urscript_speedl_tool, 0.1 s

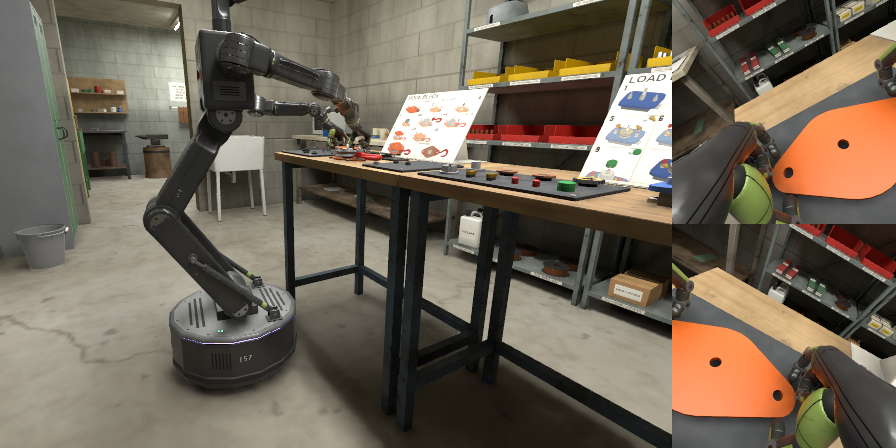R 105 118 1770, -11 98 18, 85 1 53, 30, tips 16 16 107, 16 78 108, 6 43 74, -10 40 66, -22 39 59. L 14 117 1920, 11 98 -18, -85 0 -52, 31, tips 16 -15 107, 16 -78 108, 6 -43 74, -10 -40 66, -21 -39 60. Base. Camera 996, 0 26 96, 100 -1 0

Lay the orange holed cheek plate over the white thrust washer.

speedl(in_tool([-0.005, -0.002, 0.012, 0.00, 0.00, 0.00]), a=5) # right
rq_move(175) # right
set_thumb([0.000, 0.000, 0.000]) # right
set_index([0.000, 0.000, 0.000]) # right
set_middle([0.000, 0.000, 0.000]) # right
set_ring([0.000, 0.000, 0.000]) # right
set_little([0.000, 0.000, 0.000]) # right
speedl(in_tool([-0.007, -0.005, 0.021, 0.00, 0.00, 0.00]), a=5) # left
rq_move(173) # left
set_thumb([0.000, 0.000, 0.000]) # left
set_index([0.000, 0.000, 0.000]) # left
set_middle([0.000, 0.000, 0.000]) # left
set_ring([0.000, 0.000, 0.000]) # left
set_little([0.000, 0.000, 0.000]) # left
set_base([0.000, 0.000, 0.00])
